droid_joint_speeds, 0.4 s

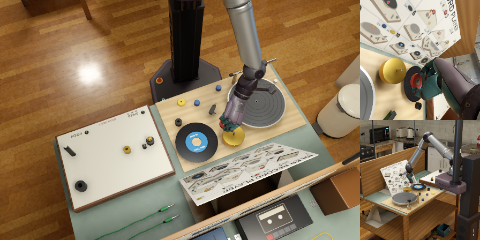R joints -1 64 14 87 85 -42 -82, 632 0 133, -11 -36 -93, 95 -30 0, 24, tips 15 19 124, 15 70 125, 6 45 62, -10 42 56, -22 41 51. Torso joints 908. Base. Camera 1055 -263 1161, -42 8 -91, 20 98 0

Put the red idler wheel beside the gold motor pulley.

[0.44, -0.07, -0.22, 0.06, -0.51, 0.51, 0.04, 0.91, 0.000, 0.000, 0.000, 0.000, 0.000, 0.000, 0.000, 0.000, 0.000, 0.000, 0.000, 0.000, 0.000, 0.000, 0.000, 0.000, 0.000, 0.000, 0.000]
